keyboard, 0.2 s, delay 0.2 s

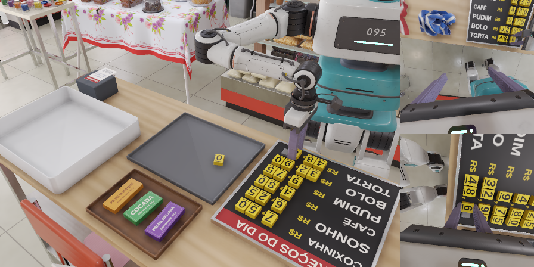R 258 687 781, 1 100 1, -59 1 -80, 35. L 576 415 748, 0 100 0, -93 0 36, 128. Base. Camera 1573, -3 61 79, 100 5 0

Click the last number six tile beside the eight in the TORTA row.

R> f7 x10
